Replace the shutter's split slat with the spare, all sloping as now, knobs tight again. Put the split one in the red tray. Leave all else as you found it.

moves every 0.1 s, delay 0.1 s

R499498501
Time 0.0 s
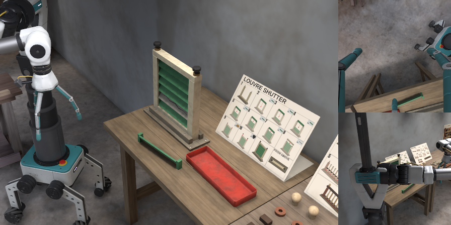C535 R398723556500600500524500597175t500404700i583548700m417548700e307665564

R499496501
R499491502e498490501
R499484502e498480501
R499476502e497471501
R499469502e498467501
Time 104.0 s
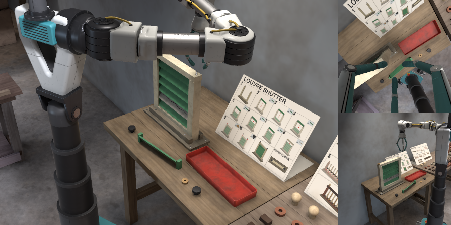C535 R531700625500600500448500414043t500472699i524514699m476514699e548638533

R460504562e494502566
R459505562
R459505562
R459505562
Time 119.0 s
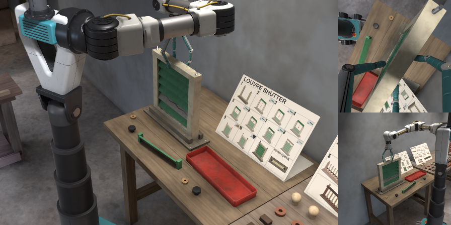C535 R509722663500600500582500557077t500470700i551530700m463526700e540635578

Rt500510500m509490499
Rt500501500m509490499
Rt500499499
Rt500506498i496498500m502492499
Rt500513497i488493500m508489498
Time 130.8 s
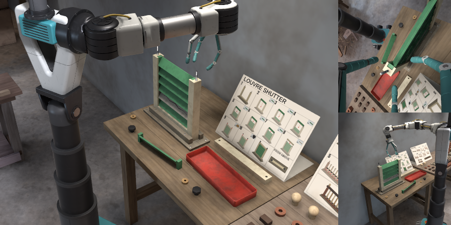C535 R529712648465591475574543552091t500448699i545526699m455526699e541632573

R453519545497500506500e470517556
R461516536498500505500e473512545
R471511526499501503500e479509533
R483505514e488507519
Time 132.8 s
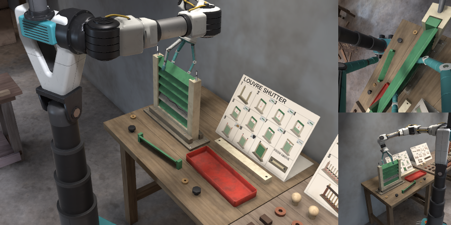C535 R505730661459586471571550549092t500448699i545527699m455527699e531644593

R498489499t500503500i501499500m502497500
R498491499t500505500m504496500
R498494499t500505500
R498496499t500505500m500499500
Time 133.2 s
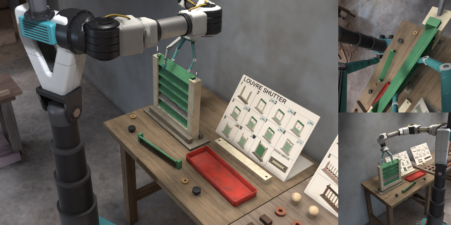C535 R505727661459587471571550549089t500451699i546527700m456527699e532643592

R498496500t500505500m499499500
Rt500505500
Rt500505500
R498497499t500505500
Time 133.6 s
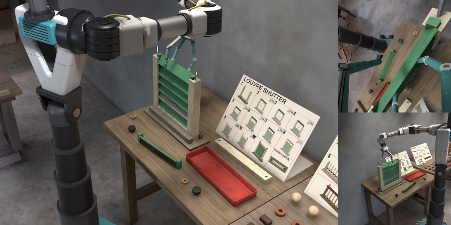C535 R505727661459586471571550549086t500458699i546528700m456527699e532642592

R499497499t500505500
R499496499t500505500
Rt500505500
Rt500505500
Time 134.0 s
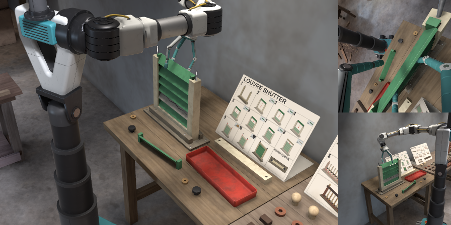C535 R506726661459586471571550549082t500464699i546527700m456527699e532642592

R498497500t500505500
Rt500505500
R498497500t500505500
R499497500t500505500
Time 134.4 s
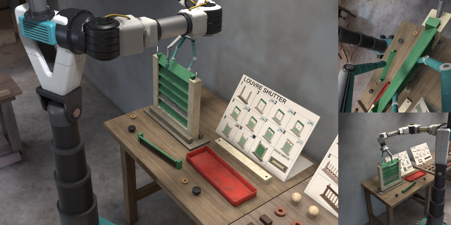C535 R506726661459586471571550549077t500470699i546527700m456527699e532642592

Rt500505500
R499497499t500505500
R498497499t500504500
R498496499t500504500
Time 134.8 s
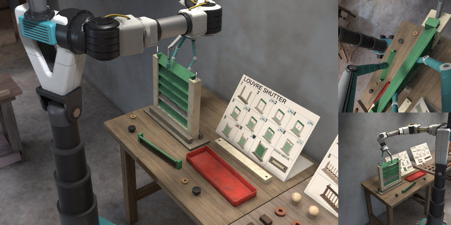C535 R506725661459586471571550549073t500477699i546527700m455527699e532642592

Rt500504500
R499497500t500504500
R499497500t500504500
Rt500504500
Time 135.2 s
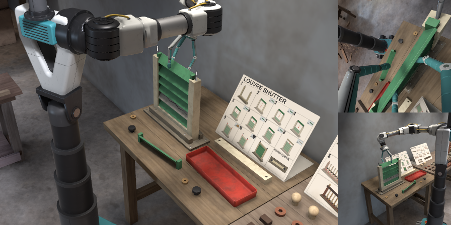C535 R506725661459586471571550549070t500482699i546527700m455527699e532641592

R498497500t500504500
R498497499t500504500
R498496499t500504500
Rt500504500
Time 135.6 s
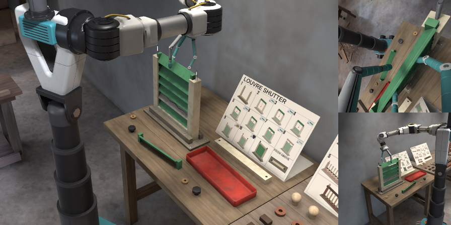C535 R506724662459586471571550549066t500487699i546527700m455527699e532641592

R499497500t500504500
R499497500t500504500
Rt500504500
R498497499t500504500
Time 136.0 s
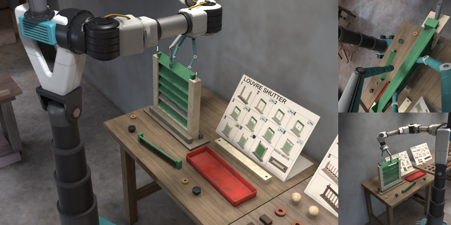C535 R506724662459586471571550549063t500492699i546527700m455527699e532641592

R498497499t500504500
R499497499t500502499i496497500m504496500
R499497499t500503498i492495499m507495499e499496501
R499497500
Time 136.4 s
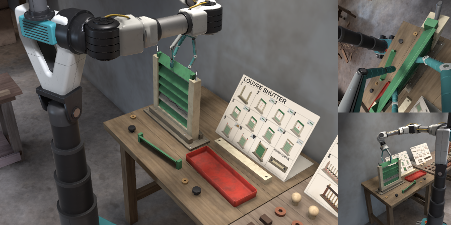C535 R506723662459586471571550549058t500497699i545527700m456526700e532641592

R498496500t500503499i493495499m507495499
Rt500503500i495496500m505496500
R498497499t500503500i495496500
Rt500503500i495495500m504496500
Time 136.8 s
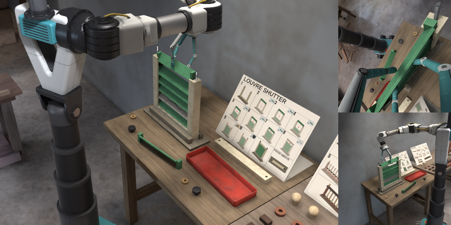C535 R506723662459586471571550549046t500500697i538524699m464522699e531639593

Rt500504500i495495500m504496500
Rm504496500
Rt500503500i495495500m505496500
Rt500503500
Ri495494499m505495499
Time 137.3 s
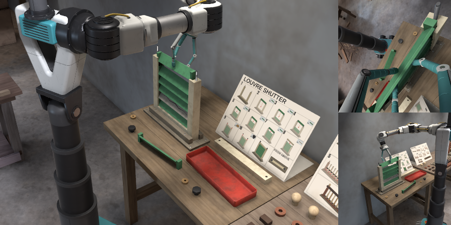C535 R507723662459586471571550549045t500505698i535523699m467521699e531639593

R497497499i495494499
R498494499m505494499
R498489500t500502499
R498483499m503495500
R494475497t500504498i497494499m501497500
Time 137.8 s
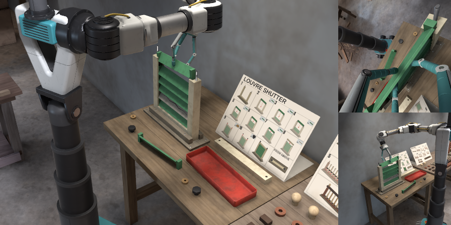C535 R506721662459586471571550549040t500504699i533522699m470519699e532639593

R488466492i499494500
R475468483503497500500
R459482472507491500500
R449502464513479500500e518498469
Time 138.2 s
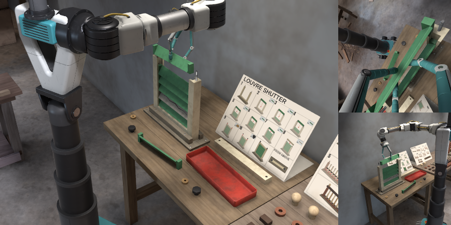C535 R502712659459587472570549551039t500504698i533520699m470520699e534635589

R444520462519466499500m500495499e515505472
R444532463524455498500
R445539464525448497500
R447541465524443496500m499495500
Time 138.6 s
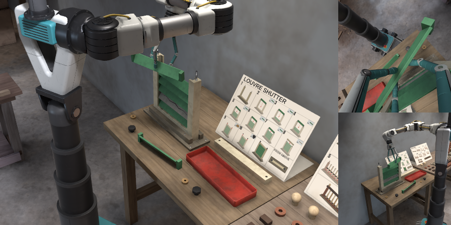C535 R485719647471593478545533583039t500503699i533520699m470519699e539635580

R450543467523440494500e500521498
R456547472520437492500e495521508
R465549479518436489500e492521514
R477551487515435487500i500495500e488523519
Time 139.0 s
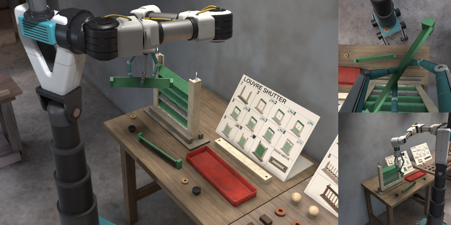C535 R472734638491599490481508598039t500503699i533520699m469518699e539642579

R489553495511434485500e486523521
R503554504508434483500e485518522
R515555512504435481500
R525555519501437479500
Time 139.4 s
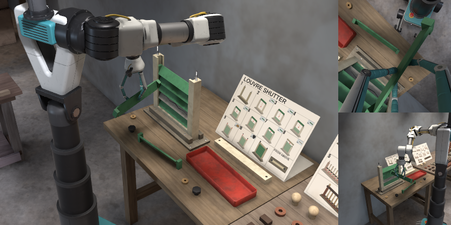C535 R470752638511599503420507559039t500503699i533520700m469518699e534649587

R531555523499440477500e485529513
R535554526496442476500e487542503
R536554526494444474500e488556492
R535554524492449475500e486559488
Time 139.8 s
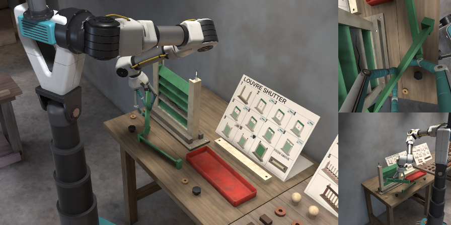C535 R482771647530594515405531495039t500503699i533520700m469518699e528657593

R530556520492457477500e483557488
R522554514493469482500e482549490
R512549508496482489500e483541491
R505539503e487534489
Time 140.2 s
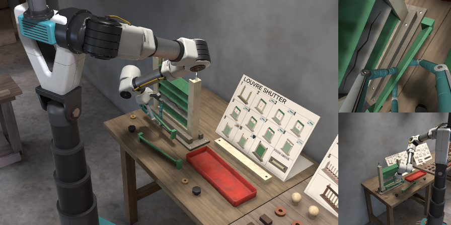C535 R492789654543587524428549451039t500503699i533520700m469518699e523675590

R501526500e492526488
R500516499e495518489
R500509500
R499505500
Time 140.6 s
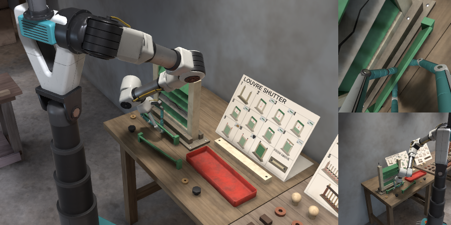C535 R493798654544586525431550448039t500503699i533520700m469518699e519685587

R499502500
hold
hold
hold
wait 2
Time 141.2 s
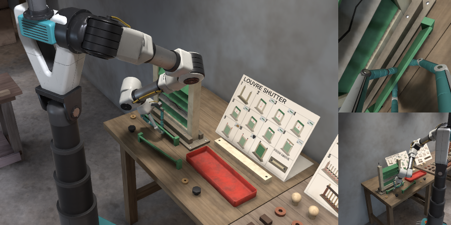C535 R493799654544586525431551448039t500503699i533520700m469518699e518686587

R500499500
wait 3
R498499499t500504498i500497499m499497500
R497500498t500501499i500499500m500499500
R495501497t500499500i501500500m499500500
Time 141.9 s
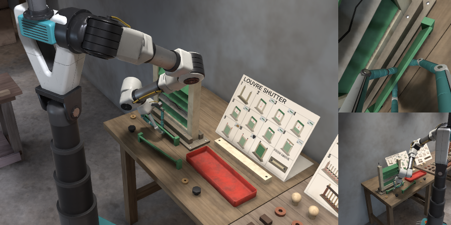C535 R494799654544586525431551448039t500503699i533520699m469518699e518686587

R494501496t500499500i501501500m499501500
R492497496t500499500i502501500m498501500
R491493495t500498500i503502500m497502500
R489486494t500492500i505503500m495503500
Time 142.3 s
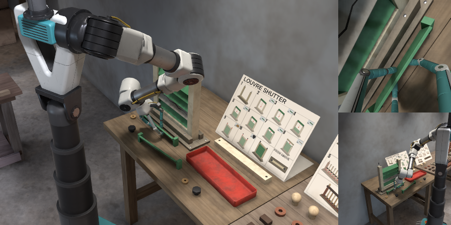C535 R492799653544586525431551448039t500500699i534521699m468519699e518687586

R487479492t500492500i502501500m497501500
R485467491501503501500t500484500i506503500m494503500
R485456492502508504500t500477500i509505500m490505500
R492444496505521511500t500470500i514507500m486508500
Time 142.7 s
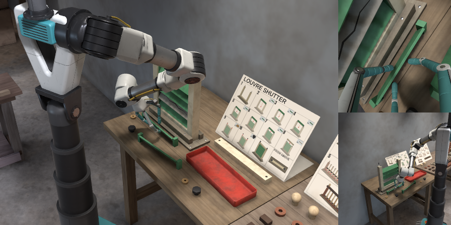C535 R488792651544586525430550450056t500486699i539523699m462522699e519685586

R500436501508535519500t500473500i515508500m484509500e527478480
R509431506509545523500t500478500i515508500m484509500
R512430508508550524500t500486500i511506500
R513430509506552523500i505503500m496502500
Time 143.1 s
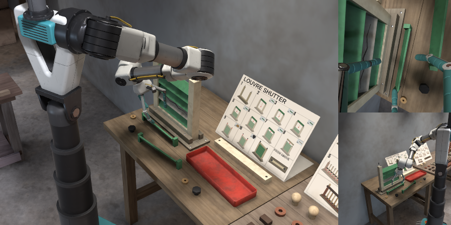C535 R488772651533593518408536486108t500452699i558533700m443533699e527679581

R512430509504553522500i499500500m501499500
R513430509501554521500i497498500m503498500
R513430509499555519500i496498500m504498500e512476495
R513430509496556518500i496498500m504498500e510474500
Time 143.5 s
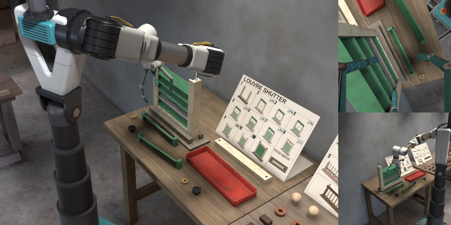C535 R491750653516598507411511544111t500448699i559534700m442533699e533673575

R513431509494556516500i496498500m504498500e508474504
R514436510491558515500i496498500m504498500e505476508
R516443511488559514500i496497500m504498500
R519456513485561512500i496497500m504498500e500479514
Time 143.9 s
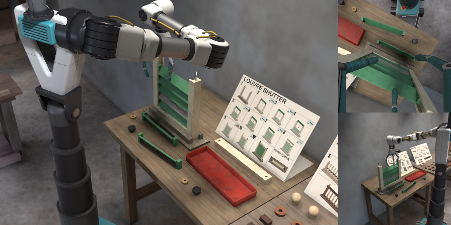C535 R495728655498600496455503589104t500448699i554532700m447531699e536664576

R521470514481561511500i496497500m504497500e499475517
R524487516478561508500i496498500m504497500e496480518
R527502517476560506500i496498500m504497500e491489523
R529519519474557504500i496498500m503498500e484500529
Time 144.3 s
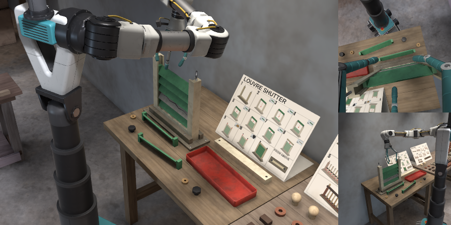C535 R502719659478596483521522595097t500448699i549528700m452528699e536657581

R529530518473553503500i497498500
R524531515477542501500i498499500
R517526510483529500500
R509516505491516499500
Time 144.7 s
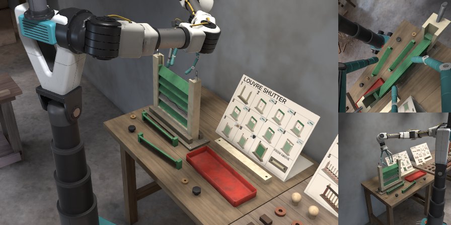C535 R510727665461588473565548559093t500448699i546527700m454526699e530658591

hold
R500501500499503499500
R500499499
hold
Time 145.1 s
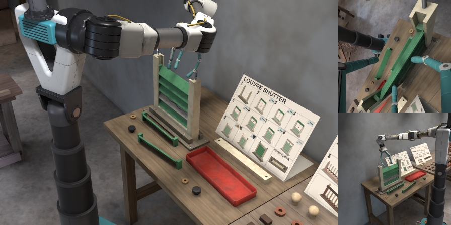C535 R511730665458586472571550549092t500448699i546527700m454526699e527659595

hold
R495505497
R491512495
R487523491500499499500
R485527490
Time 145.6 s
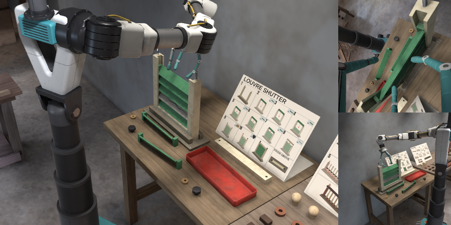C535 R511732665458586472571550549092t500448699i546527700m454526699e527660594

R486525490
R488518493
R492509495
R494503496
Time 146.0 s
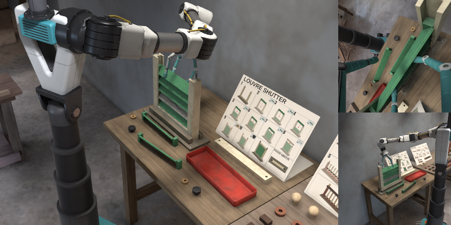C535 R507740662459587471571550550092t500448699i546527700m454526699e527665591

R496498498
R497493498
R498480499
R498468500
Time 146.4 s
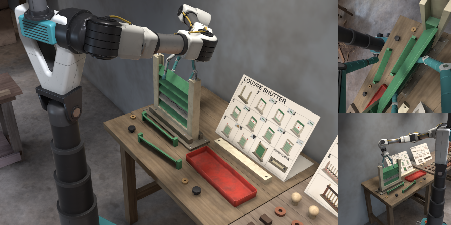C535 R506741661459587471571550550093t500448699i546527700m454527699e528665590

R498461500m501499500e506483499
R497464499t500503500i498498500m500499500e506482499
R498474499t500505500i496497500
R498485499t500505500
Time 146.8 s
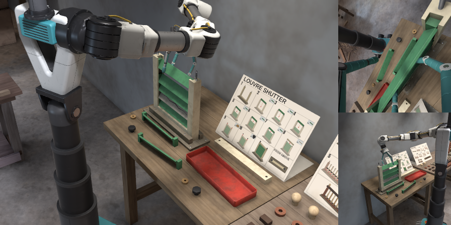C535 R506731661460587472571549550093t500448699i546528700m454527699e530661589

Rt500505500i496496500
R498496499t500505500m500499500
R498497499t500505500i497496500
R498497499t500505500i497496500
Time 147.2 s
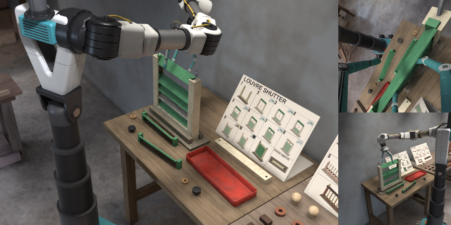C535 R506727661459587472571550550087t500455699i543527700m454528699e530659590

R498497499t500505500i497496500
R498497499t500505500i501498499
R498496499t500505500i501498499
Rt500504500i501498500
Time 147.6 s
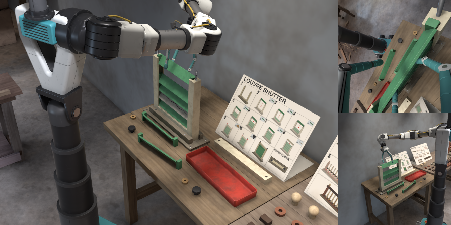C535 R506727661459587472571550550082t500462699i543527700m454528699e530658590

R498497500t500504500
R498497500t500504500
R498497500t500504500i501498500
Rt500504500
